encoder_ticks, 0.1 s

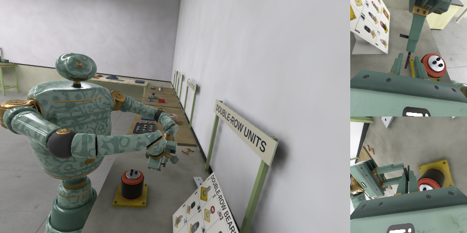R joints 92 3 -86 58 140 -86 54, 520 97 205, -20 54 -82, 28 -77 -58, 5. L joints 62 55 -61 108 112 -54 -17, 507 129 192, 29 -76 -57, -94 -35 -1, 30. Torso joints 369. Base. Camera 912 -508 667, -47 83 -29, 84 52 13
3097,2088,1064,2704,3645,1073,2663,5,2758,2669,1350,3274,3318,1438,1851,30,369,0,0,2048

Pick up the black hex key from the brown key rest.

3099,2086,1063,2706,3645,1068,2664,0,2750,2740,1385,3289,3408,1407,1799,30,369,0,0,2048
